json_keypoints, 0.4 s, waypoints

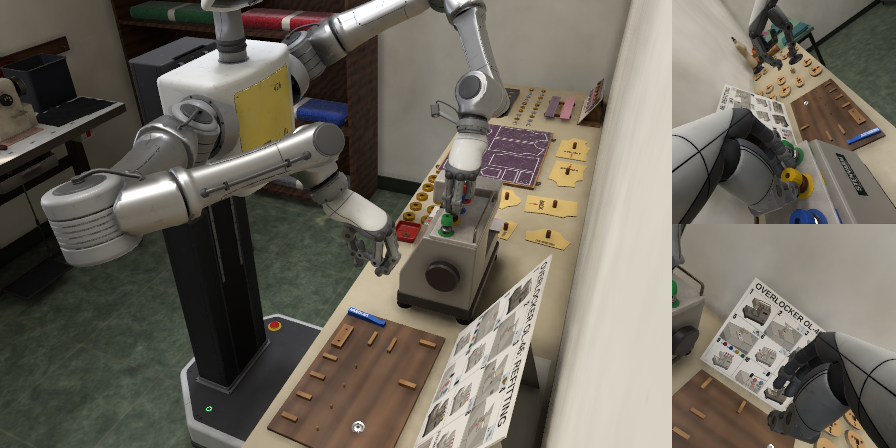R 495 -277 291, 0 0 -100, 100 1 0, 26, tips 15 30 134, 26 72 136, 6 71 135, -11 43 71. L 569 4 269, 0 0 -100, -13 99 0, 13, tips 16 -35 134, 26 -64 135, 7 -63 136, -11 -46 60. Base. Camera 804 -996 894, -38 74 -55, 90 44 -4
{"right": {"points": [495.6, -277.4, 411.3, 472.7, -277.3, 291.3, 518.2, -277.1, 291.2], "thumb": [15.2, 29.8, 134.1], "index": [26.0, 71.8, 135.5], "middle": [6.3, 71.3, 135.2], "ring": [-10.6, 43.5, 71.5]}, "left": {"points": [569.0, 4.6, 389.4, 566.5, 20.7, 269.4, 570.8, -11.8, 269.5], "thumb": [16.0, -34.8, 133.9], "index": [26.0, -64.1, 135.4], "middle": [7.5, -63.4, 135.8], "ring": [-10.7, -46.3, 59.9]}, "base": [0.0, 0.0, 0.000]}

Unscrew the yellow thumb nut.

{"right": {"points": [495.3, -277.0, 411.4, 472.4, -277.2, 291.5, 517.9, -276.9, 291.4], "thumb": [14.8, 30.3, 133.8], "index": [25.9, 71.3, 135.4], "middle": [6.3, 71.2, 135.2], "ring": [-10.6, 43.2, 70.8]}, "left": {"points": [568.5, 4.8, 389.6, 565.9, 23.1, 269.7, 570.6, -13.3, 269.6], "thumb": [15.6, -32.3, 133.6], "index": [26.4, -66.5, 135.8], "middle": [7.3, -65.5, 136.3], "ring": [-10.6, -45.9, 60.4]}, "base": [0.0, -0.1, 0.000]}
